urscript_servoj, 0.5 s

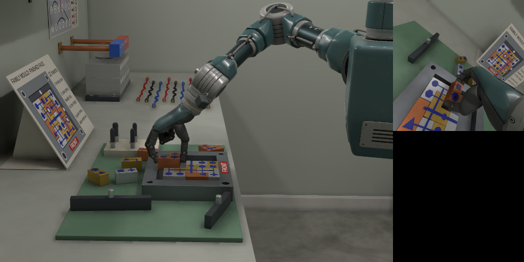R joints 107 47 -123 117 53 -50 75, 532 -106 934, -1 -1 -100, 97 23 -1, 49, tips 15 13 124, 24 78 125, 6 78 125, -10 43 56, -22 42 51. Torso joints 697. Base. Camera 162 1100 1382, 23 -93 -29, -97 -25 2
servoj([1.8738, 0.8130, -2.1547, 2.0430, 0.9228, -0.8774, 1.3003])
rq_move(124)
set_thumb([0.015, 0.013, 0.124])
set_index([0.024, 0.078, 0.125])
set_middle([0.006, 0.078, 0.125])
set_ring([-0.010, 0.043, 0.056])
set_little([-0.022, 0.042, 0.051])
set_torso([0.697])
set_base([0.000, 0.000, 0.0000])

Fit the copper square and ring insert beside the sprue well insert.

servoj([1.8259, 0.7948, -2.1496, 2.0363, 0.8666, -0.8810, 1.3408])
rq_move(162)
set_thumb([0.018, 0.048, 0.115])
set_index([0.022, 0.059, 0.121])
set_middle([0.005, 0.060, 0.120])
set_ring([-0.010, 0.044, 0.055])
set_little([-0.021, 0.042, 0.051])
